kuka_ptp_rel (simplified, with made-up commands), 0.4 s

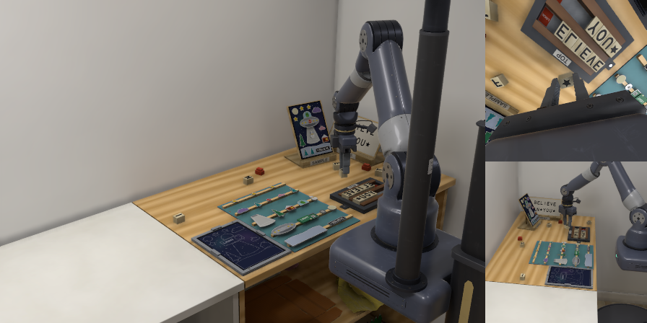R joints 29 47 83 -2 53 -85, 471 -235 82, -5 0 -100, -84 55 5, 28. Torso joints 516. Base. Camera -676 1090 844, 72 -57 -39, -62 -78 -1

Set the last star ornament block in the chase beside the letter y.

PTP_REL {A1 6.93, A2 -1.32, A3 5.48, A4 -6.54, A5 2.22, A6 -31.27}
GRIP(20.5)
